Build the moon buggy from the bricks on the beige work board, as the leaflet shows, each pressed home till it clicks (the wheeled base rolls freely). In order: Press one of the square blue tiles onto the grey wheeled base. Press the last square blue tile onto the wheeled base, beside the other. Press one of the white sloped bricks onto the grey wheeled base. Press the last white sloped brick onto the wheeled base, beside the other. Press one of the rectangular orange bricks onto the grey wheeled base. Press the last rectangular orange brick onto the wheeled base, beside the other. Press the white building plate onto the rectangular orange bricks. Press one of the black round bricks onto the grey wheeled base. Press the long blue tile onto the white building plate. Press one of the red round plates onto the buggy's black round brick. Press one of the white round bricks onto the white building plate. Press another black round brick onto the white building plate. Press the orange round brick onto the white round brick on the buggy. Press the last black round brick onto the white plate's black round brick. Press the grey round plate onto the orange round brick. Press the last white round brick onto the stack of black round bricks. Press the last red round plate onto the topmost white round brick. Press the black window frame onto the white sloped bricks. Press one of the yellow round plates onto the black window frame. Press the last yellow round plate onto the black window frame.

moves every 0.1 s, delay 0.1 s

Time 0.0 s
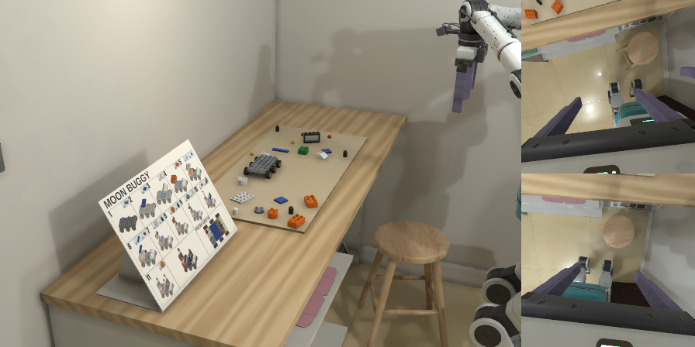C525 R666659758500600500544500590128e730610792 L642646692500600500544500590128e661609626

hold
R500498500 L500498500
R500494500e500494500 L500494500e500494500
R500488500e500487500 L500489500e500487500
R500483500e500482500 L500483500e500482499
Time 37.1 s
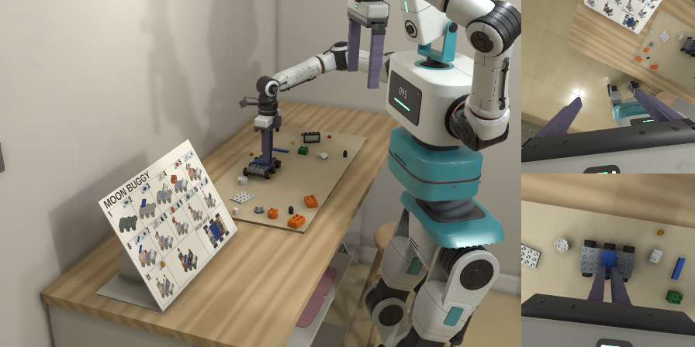C525 R501719751500600500537500593013e566635786 L553601601500600500481500598128e608563560

hold
R501505503
R501499503
R500493506500501500500
R498489511
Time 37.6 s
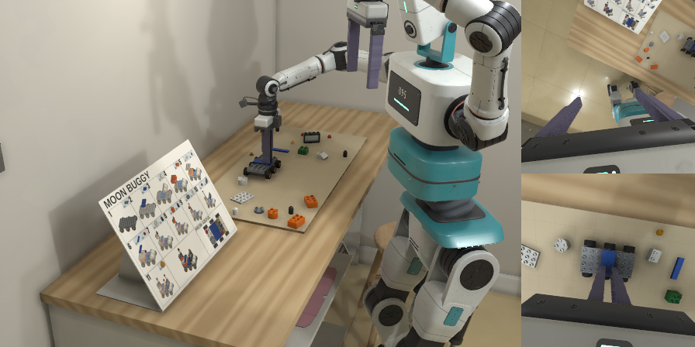C525 R501718752501600500537500593013e566634786 L553601602500600500481500598128e608563561

R496491522500503500500
R495496532500505500500
R494499542500506500500
R492499548500507500500
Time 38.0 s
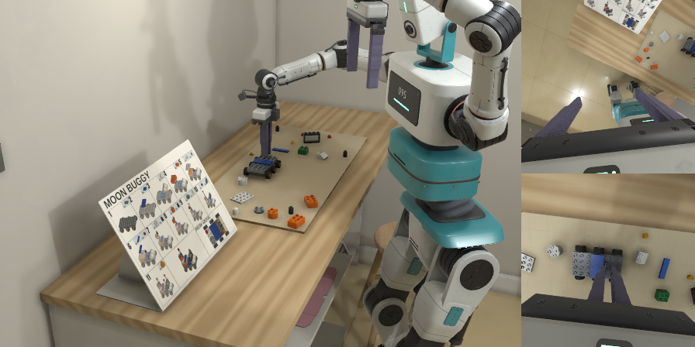C525 R499715763500600500542500591013e569633788 L553601602500600500481500598128e608563560

R493499544501507500500
R495500536501505500500
R496504525501504500500
R498507515
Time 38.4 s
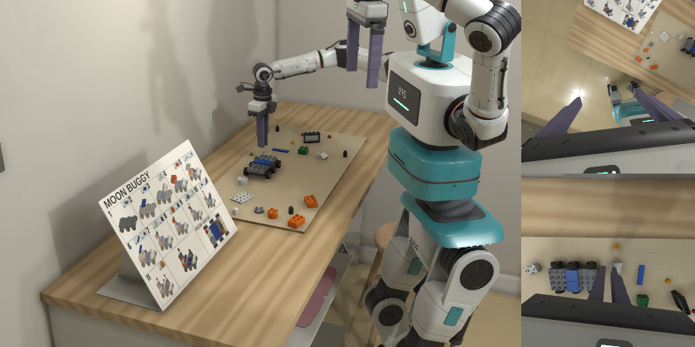C525 R497715780501600500549500587013e570633788 L553601602500600500481500598128e608563560

R499505506
R500502502
hold
R500500500
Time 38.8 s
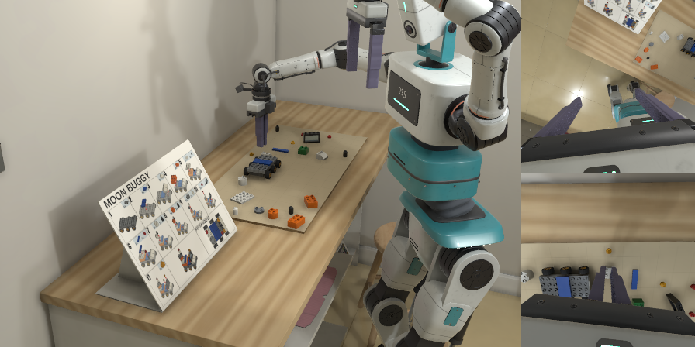C525 R496717784501600500551499586013e569634787 L553601602500600500481500598128e608563560

R500501499
R503504497
R507508495500501500500
R508510494
R508511495
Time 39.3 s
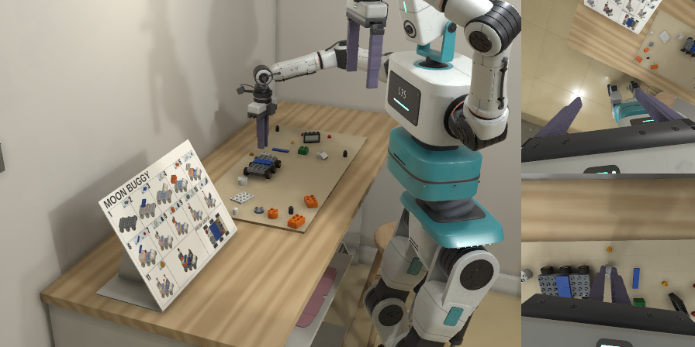C525 R497718783500600501552499586013e570634788 L553601602500600500481500598128e608563560

R504510497
R501507499
R500505500
R500504500
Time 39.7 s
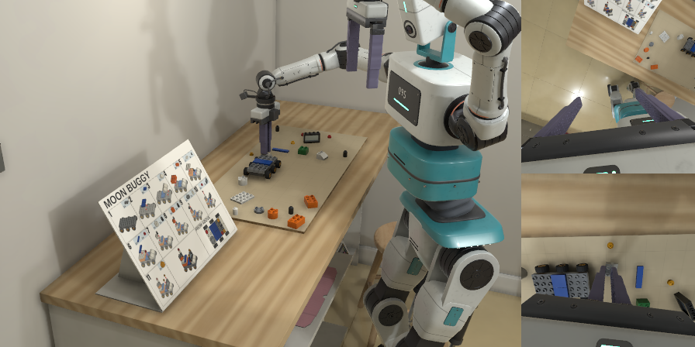C525 R500723782501600501552499585013e571634788 L553601602500600500481500598128e608563560

hold
hold
R500501499499500500497
hold
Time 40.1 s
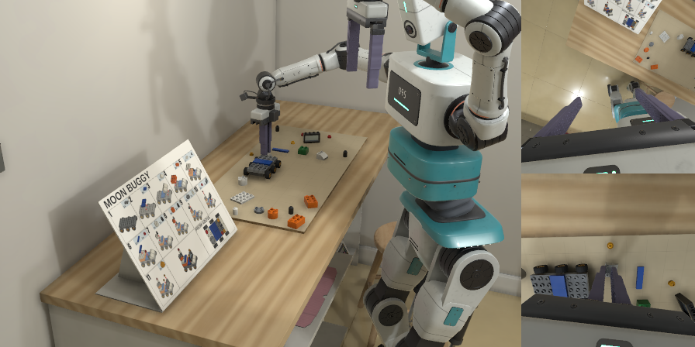C525 R500723782500600500552500585013e571634788 L553601602500600500481500598128e608563560

R500501499500500500500
hold
hold
R500501500500500500497
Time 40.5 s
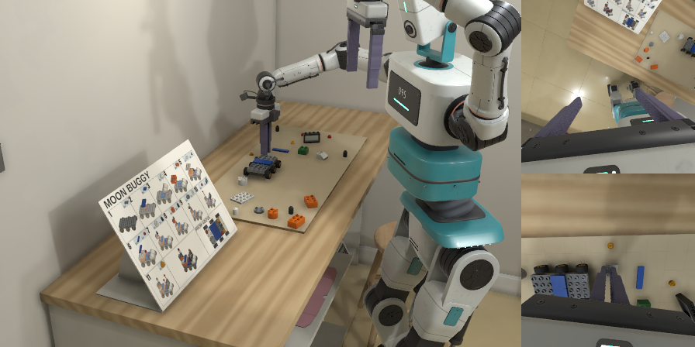C525 R500723781500600500552500585010e571634788 L553601602500600500481500598128e608563560

hold
hold
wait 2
R500494500
R500485499
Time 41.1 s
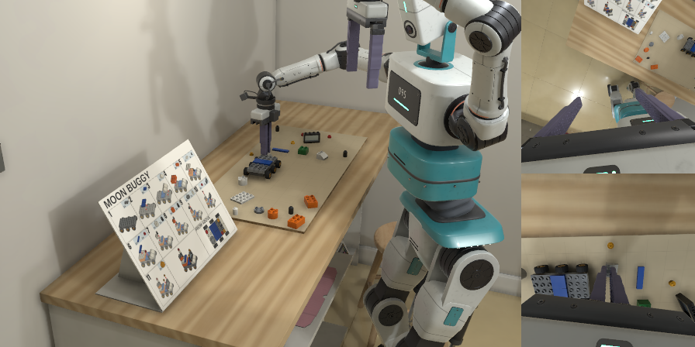C525 R500723781500600500552500585009e571634788 L553601602500600500481500598128e608563560

R499472492500498500500
R498465484500495500500
R495473471500492500500e494494499
R494488462500490500500e488496496
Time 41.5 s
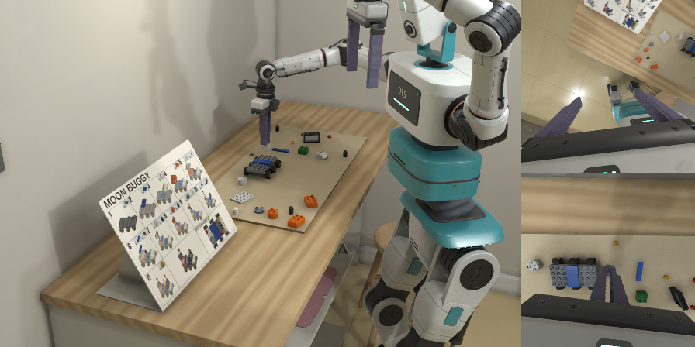C525 R499710774500600500546500589009e572632789 L553601602500600500481500598128e608563560

R494501467500491500500
R497510478500494499500
R499509489
R499503497499499500500
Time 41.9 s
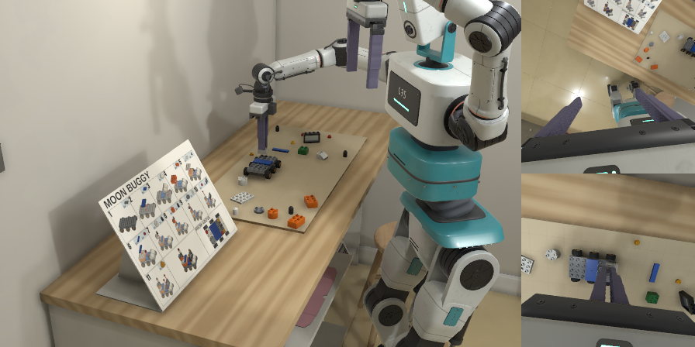C525 R497712764500600501537499593009e568632787 L553601602500600500481500598128e608563561

hold
hold
R501502500500501500500
R501503500
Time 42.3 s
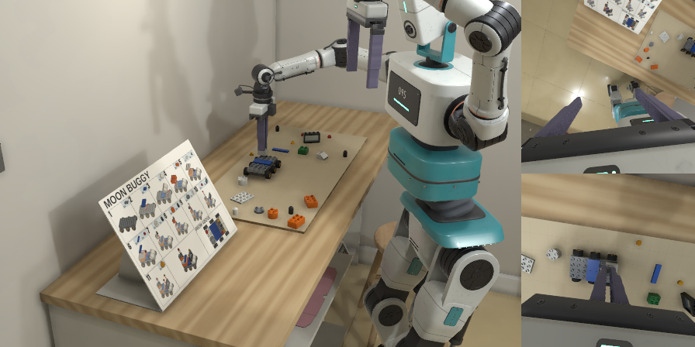C525 R497712763500600500537500593009e567632787 L553601602500600500481500598128e608563561

R500504500500501500500
R500504500
R500504500
R500504500
